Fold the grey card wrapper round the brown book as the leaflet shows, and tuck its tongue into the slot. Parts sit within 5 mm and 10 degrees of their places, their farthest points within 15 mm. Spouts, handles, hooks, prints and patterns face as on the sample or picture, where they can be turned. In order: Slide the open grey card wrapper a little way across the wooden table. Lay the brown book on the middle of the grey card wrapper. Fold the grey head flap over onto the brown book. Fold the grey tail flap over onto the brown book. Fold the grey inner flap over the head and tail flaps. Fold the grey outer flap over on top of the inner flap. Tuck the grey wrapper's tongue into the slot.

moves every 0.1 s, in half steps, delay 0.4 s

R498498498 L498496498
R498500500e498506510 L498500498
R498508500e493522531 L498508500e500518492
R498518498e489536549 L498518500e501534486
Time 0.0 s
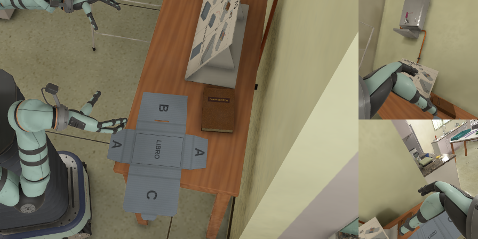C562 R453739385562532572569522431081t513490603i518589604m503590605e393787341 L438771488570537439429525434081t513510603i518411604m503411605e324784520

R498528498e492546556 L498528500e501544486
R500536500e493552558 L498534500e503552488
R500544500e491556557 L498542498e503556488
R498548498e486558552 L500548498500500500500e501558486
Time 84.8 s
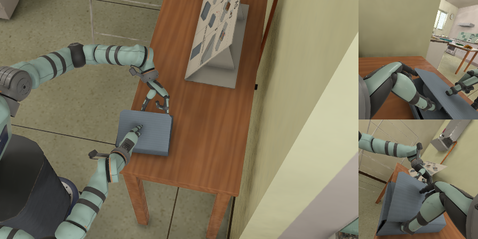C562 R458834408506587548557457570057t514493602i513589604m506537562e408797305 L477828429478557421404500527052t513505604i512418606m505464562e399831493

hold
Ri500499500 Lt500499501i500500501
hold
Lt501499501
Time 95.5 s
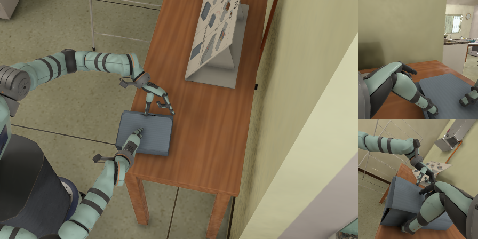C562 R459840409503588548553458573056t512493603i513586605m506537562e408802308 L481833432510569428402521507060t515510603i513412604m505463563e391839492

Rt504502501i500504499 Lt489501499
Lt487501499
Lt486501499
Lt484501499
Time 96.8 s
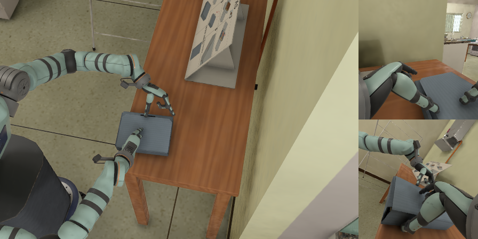C562 R459840408503588548553458573056t512494603i513587604m506537562e408803308 L481834432509569428402519506060t518510604i513412604m505463563e392839492

L498512500515498495500t481500497
L498514502514498493500
L498514502510500494500t480501496
hold
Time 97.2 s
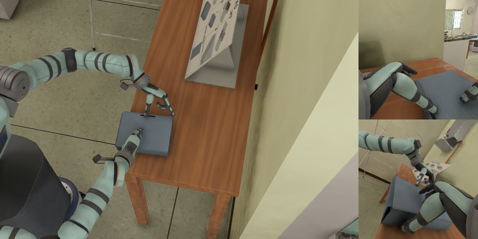C562 R459840408503587548553458573056t513494603i513588604m506537562e408803308 L481834432510573432402519506061t515511603i513412604m505463563e392837493

L500514500t478501496
Lt477501496
hold
Lt476500496
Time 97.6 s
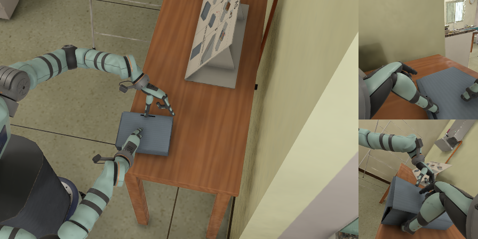C562 R458840408503587548553458573056t513494603i513588604m506537562e408803308 L481835432511579439402519507060t516510604i513412604m505463563e394834494

Lt477501496
Lt476500495
hold
Lt476500495
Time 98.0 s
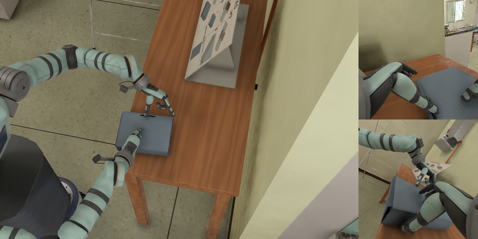C562 R458840408503587548553457573056t513494603i513588604m506537562e408803308 L481835432511579439402518507061t515511603i513412604m505463563e394834494

Lt475500495
hold
Lt475500494
hold
Lt474500494
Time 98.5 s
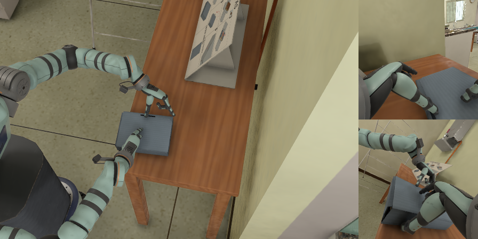C562 R458840408503587549553457573056t513494603i513588604m506537562e408803308 L481834432511579439402518506061t515511603i513412604m505463563e394834494

hold
hold
Lt474500494
hold
Lt475500495
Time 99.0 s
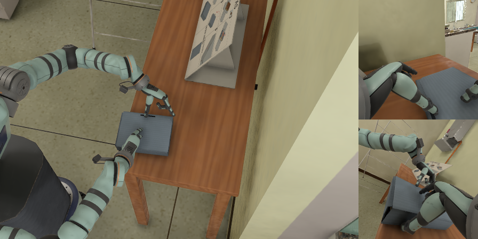C562 R458840408503587549553457573055t513494603i513588604m506537562e408803308 L481834432511579439402518506061t514511603i513412604m505463563e394834494

hold
hold
Lt476500495
hold
hold
Lt475500494
Lt474500494
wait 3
Lt473499494
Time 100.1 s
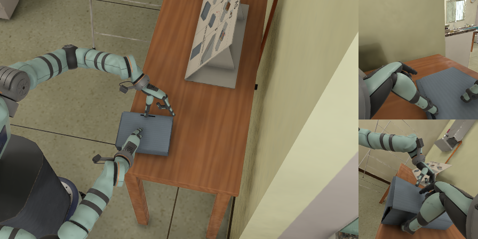C562 R458840408503587549553457573055t513494603i513588604m506537562e408803308 L481834432511579439402518506061t514511603i513412604m505463563e394834494

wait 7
Lt473499493
hold
hold
hold
R499498504
Lt475500494
hold
Lt476500495
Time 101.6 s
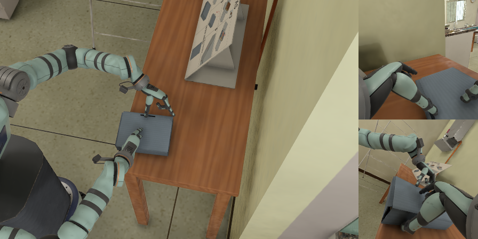C562 R458840408503587549553457573055t513494603i513588604m506537562e408803308 L481834431511579439402518506061t513511603i513412604m505463563e394834494

Lt476500495
Lt477500495
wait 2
Lt476500495
Lt475500495
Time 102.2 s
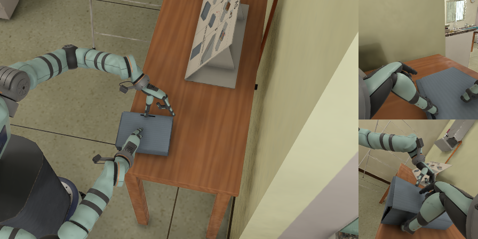C562 R459840408503587549553457573055t513494603i513588604m506537562e408803308 L481834432511579439402518506061t514511603i513412604m505463563e394834494

hold
hold
Lt476500495
hold
hold
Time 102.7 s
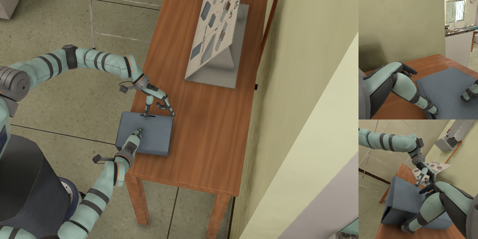C562 R459840408503587549553457573055t513494603i513588604m506537562e408803308 L481834432511579439402518506061t515511603i513412604m505463563e394834494

Lt474499494
hold
hold
hold
Lt474499494
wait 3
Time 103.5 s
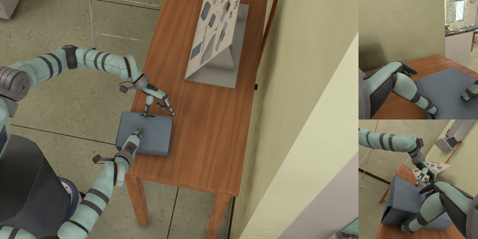C562 R459840408503587549553457573055t513494603i513588604m506537562e408803308 L481834431511579439402518506061t514511603i513412604m505463563e394834494

Lt475499494
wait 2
Lt476500495
hold
Lt477500495
hold
Lt477500495
Lt476500495
R496494501 L497512503
R492486492 L500502502
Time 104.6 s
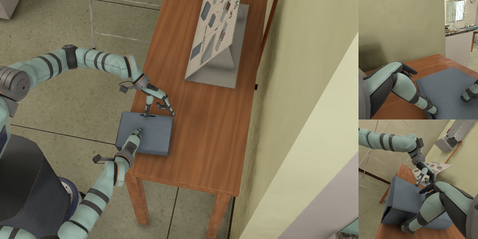C562 R459840408503587549553457573055t513494603i513588604m506537562e408803308 L481834432511579439402518506061t514511603i513412604m505463563e394834494

R484476488498506500500t503503501i500498501 L500492498503504497500
R466470497496514499500t500498501i500501500e498466479 L504484491502506500500
R449466507497520497500t497501502i500496501 L505482485501508506500t488498497
R449468517497526495500t497497501i500501500 L506488473500510516500t500498501e543480483
R455472527497532493500t498495499i500502499 L509496461503514525500t516500504
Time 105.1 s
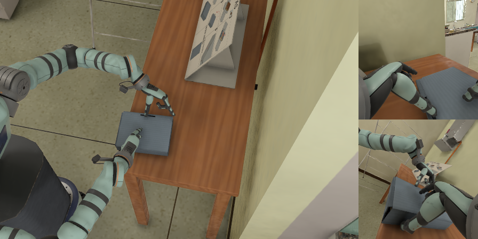C562 R458839408503587549553457573055t515495603i513588604m506537562e408802307 L481834432511579440402518506062t508512602i513412604m505463563e394834494

R470488541498534491500 L511504459504516530500t519500504
R486504554501534488500 L510506463504516530500t515500503
R494514564501534488500 L506512473508516528500t508500501
R498518565501534488500 L500516480512516527500
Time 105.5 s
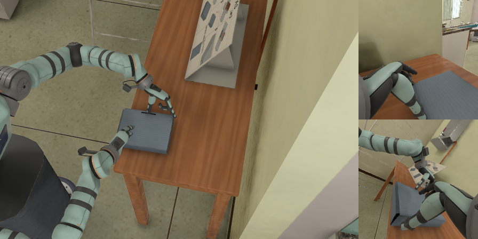C562 R451834408510589545560458568054t514494604i513586605m506537562e407802303 L482832429504580440401513510061t492511599i513412604m505463563e400830493

R508514545500526492500e493524570 L494516488514516521500
R522508519499514496500 L489514493513514515500
R526504504 L484508497508508510500
R523502497500500498500 L484502498
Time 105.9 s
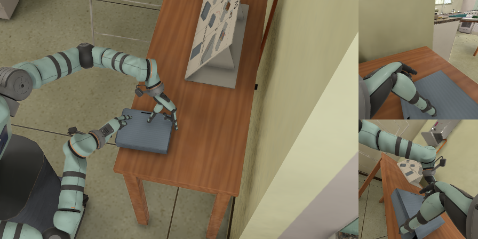C562 R447833420529587539574453549061t513490603i513589604m506537562e407814318 L484834421476580444404488524061t511511603i513412604m505463563e412823487

R515498497 L488498499
R507498497 L494496501
R492500498 L505488503501500496500
R476500499t498502501 L517476508500500492500i500501500
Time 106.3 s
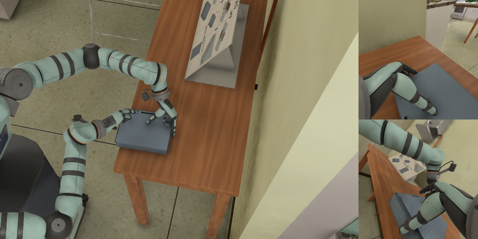C562 R451835426537586535577451539061t513489603i513589604m506537562e406816328 L482838419460580454409473531061t513511603i513412604m505463563e417819483

R466488486 L509458525498500481500
R464472467e503498468 L492442545498500471500
R467456446e505488450 L477438565499498467500
R471446430e504482435 L467444577501494469500e439498554
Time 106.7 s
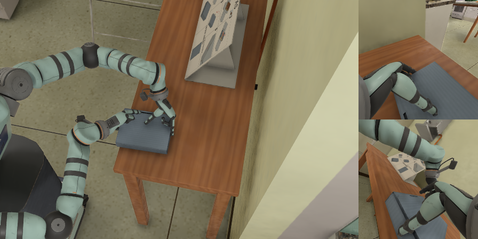C562 R453835426538586535577450539062t514488603i513589604m506537562e406816328 L481837420461580454409473531061t513511603i513411604m505463563e416819484

R474442424e501478433 L461450582500494471500e433502551
R475444427e498476436 L462454580500494473500e433506542
R480456442e497478450 L470462563500496480500
R486470462 L480474543501498486500
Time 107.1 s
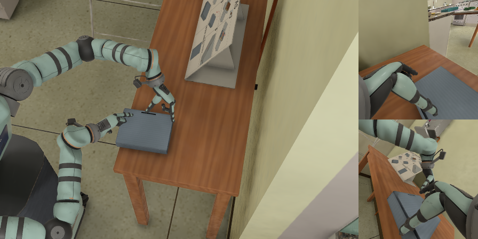C562 R446830419538586535577450539061t512489603i513589604m506537562e407817321 L481827429477585453405492531060t513511603i513415605m505463563e410816492

R494484480 L489486520
L495494505500498498500
L498498500
hold
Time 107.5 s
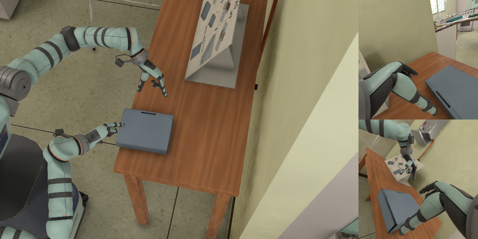C562 R441819405538585535577450539061t512490603i513589604m506537562e406812307 L475817446497588453404511526060t513511603i513415605m505463563e396817502

hold
hold
hold
hold
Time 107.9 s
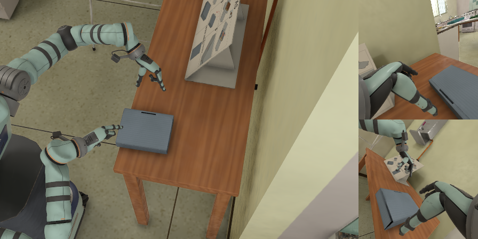C562 R440818402538586535577450540061t512490603i513589604m506537562e406811305 L474816449501588453404514525060t513511603i513415605m505463563e393818503

hold
hold
hold
hold
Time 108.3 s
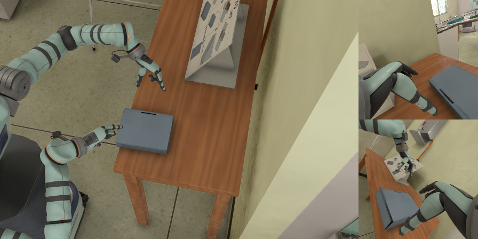C562 R440818403538586535577450540061t512490603i513589604m506537562e406811305 L474816449501588453404514525060t513511603i513415605m505463563e393818503

hold
hold
hold
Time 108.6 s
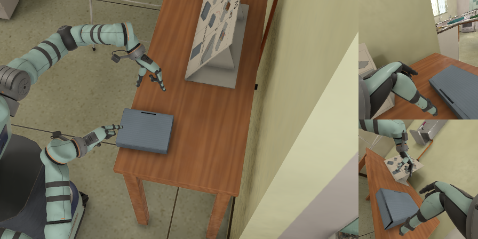C562 R440818403538586535577450540061t512490603i513589604m506537562e406811305 L474816449500588453404514525060t513511603i513415605m505463563e393818503

hold
hold
hold
hold
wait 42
done
